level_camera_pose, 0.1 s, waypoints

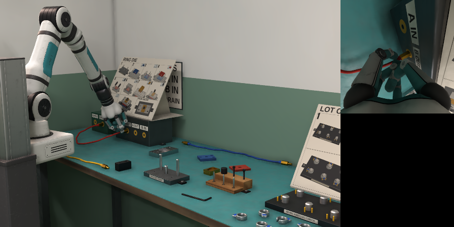R -243 474 2199, 31 91 26, 83 -13 -54, 7, tips 0 -11 142, -22 7 85, -5 0 131, -11 16 142, 14 6 110. Base. Camera 531, 0 18 98, 100 1 0
R439619800531591526583487446007t500500500i500500500m500500500r500500500l500500500 B500500500

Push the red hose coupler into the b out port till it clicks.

R439619800531591526583487445016t500493502i502500508m501497499r495503500l506501486
